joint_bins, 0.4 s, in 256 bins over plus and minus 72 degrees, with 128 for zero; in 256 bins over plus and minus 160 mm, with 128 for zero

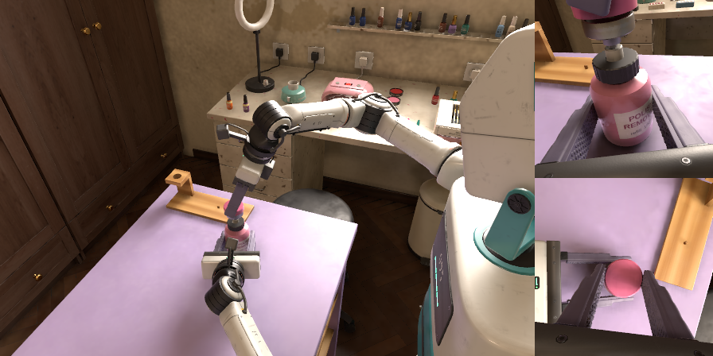R joints 96 41 -77 95 -102 91 48, 577 -198 959, 39 3 -92, 8 -100 0, 47. L joints 51 1 -52 64 -96 41 -48, 582 -207 835, 24 -91 -34, -97 -26 0, 63. Torso joints 253. Base. Camera 274 448 1594, 25 -74 -62, -96 -28 -4

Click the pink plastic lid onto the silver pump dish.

126 128 127 129 127 127 129 69 128 128 128 128 128 128 128 116 128 128 128 128
